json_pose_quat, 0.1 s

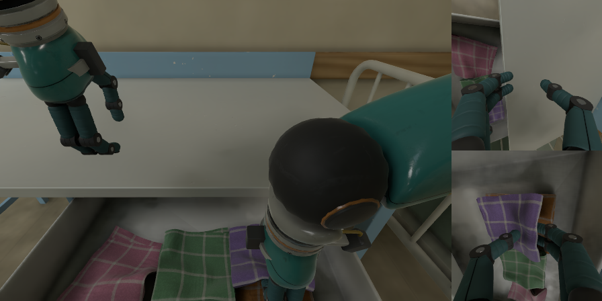R 352 -71 738, 20 -2 -98, -98 0 -20, 20, tips 0 -19 145, 12 18 146, -12 18 147. L 479 179 907, 39 -1 -92, 92 0 39, 45, tips 0 31 145, 12 -30 147, -12 -30 147. Base. Head 0 34. Camera 197 0 1058, 83 0 -56, 0 -100 0
{"right": {"position": [0.352, -0.071, 0.738], "rotation": [0.064, -0.703, 0.704, -0.080], "gripper": 0.020, "thumb": [0.000, -0.019, 0.145], "index": [0.012, 0.018, 0.146], "middle": [-0.012, 0.018, 0.147]}, "left": {"position": [0.479, 0.179, 0.907], "rotation": [0.142, 0.693, 0.694, 0.137], "gripper": 0.045, "thumb": [0.000, 0.031, 0.145], "index": [0.012, -0.030, 0.147], "middle": [-0.012, -0.030, 0.147]}, "base": [0.000, 0.000, 0.000], "head": [0.000, 0.599]}

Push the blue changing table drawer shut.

{"right": {"position": [0.348, -0.071, 0.740], "rotation": [0.048, -0.705, 0.705, -0.064], "gripper": 0.028, "thumb": [0.000, -0.023, 0.145], "index": [0.012, 0.022, 0.146], "middle": [-0.012, 0.022, 0.146]}, "left": {"index": [0.012, -0.031, 0.147], "middle": [-0.012, -0.031, 0.147]}}
